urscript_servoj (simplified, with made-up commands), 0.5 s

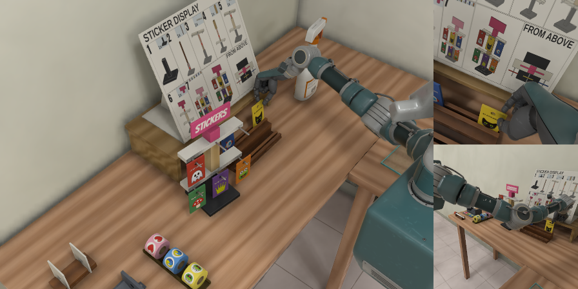R joints 56 34 -27 46 66 -64 -9, 721 -313 134, -5 34 -94, 100 9 -2, 3, tips 15 34 124, 16 60 125, 6 43 74, -10 40 66, -21 40 60. Torso joints 814. Base. Camera -74 661 1209, 50 -48 -72, -70 -72 -1
servoj([0.9793, 0.5945, -0.4669, 0.8100, 1.1558, -1.1250, -0.1640])
rq_move(247)
set_thumb([0.015, 0.034, 0.124])
set_index([0.016, 0.060, 0.125])
set_middle([0.006, 0.043, 0.074])
set_ring([-0.010, 0.040, 0.066])
set_little([-0.021, 0.040, 0.060])
set_torso([0.814])
set_base([0.000, 0.000, 0.0000])

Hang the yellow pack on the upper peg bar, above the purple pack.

rq_move(255)
set_thumb([0.015, 0.039, 0.124])
set_index([0.017, 0.053, 0.125])
set_middle([0.006, 0.043, 0.073])
set_base([0.000, 0.000, 0.0002])
